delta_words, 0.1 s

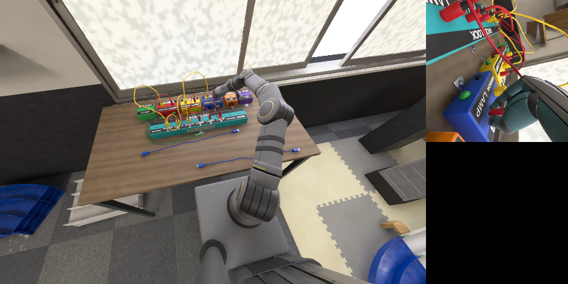R 23 567 665, -21 89 40, -97 -16 -17, 0, tips 5 30 103, 13 50 105, 6 37 57. Base. Camera 624, 0 85 53, 100 0 0

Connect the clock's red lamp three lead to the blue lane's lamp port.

R left 1 up 4 away 2 tipaway 2 ccw 1 tipright 1 open 13t509490501i499508500m500500502 B500500500
